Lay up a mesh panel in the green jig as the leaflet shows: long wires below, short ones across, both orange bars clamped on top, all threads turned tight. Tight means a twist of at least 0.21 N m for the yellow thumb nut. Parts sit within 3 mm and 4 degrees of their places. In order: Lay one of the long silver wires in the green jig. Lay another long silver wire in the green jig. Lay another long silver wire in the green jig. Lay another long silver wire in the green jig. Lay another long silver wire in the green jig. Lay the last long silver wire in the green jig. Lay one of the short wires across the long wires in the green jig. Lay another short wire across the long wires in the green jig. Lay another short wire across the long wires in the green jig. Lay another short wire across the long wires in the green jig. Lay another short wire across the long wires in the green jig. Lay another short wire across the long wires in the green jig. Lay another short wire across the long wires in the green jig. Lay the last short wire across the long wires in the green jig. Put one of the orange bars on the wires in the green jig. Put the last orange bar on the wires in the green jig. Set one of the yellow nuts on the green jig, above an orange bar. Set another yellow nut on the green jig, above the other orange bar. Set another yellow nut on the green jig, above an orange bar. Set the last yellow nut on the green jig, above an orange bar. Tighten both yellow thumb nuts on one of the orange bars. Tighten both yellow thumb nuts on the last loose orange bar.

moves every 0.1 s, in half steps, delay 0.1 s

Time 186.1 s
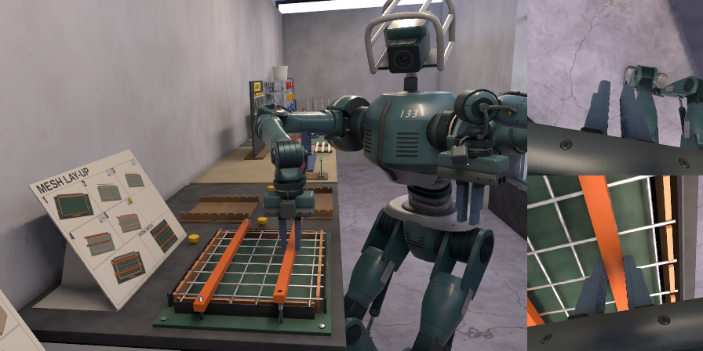C513 R513594477500600501599500485020e505529550 L596571441500600500440500580013e670531436

R504496501
R501496502
R501498504
R500500502
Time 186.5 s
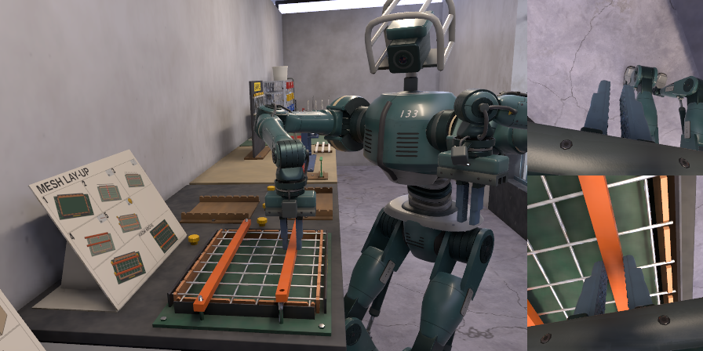C513 R513594477500600501599500485020e504529550 L596571441500600500440500580013e670531436

R496502499500502500500
hold
hold
hold
